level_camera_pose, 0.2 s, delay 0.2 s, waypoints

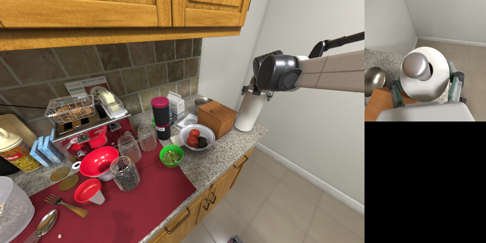R 384 290 592, 37 74 57, 84 0 -55, 105. Base. Head 23 38. Camera 1412, 0 61 79, 100 0 0
R596573398537574557584500445105 B500500500 E500500

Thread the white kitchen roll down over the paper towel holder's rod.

R596574398537574556584500445103
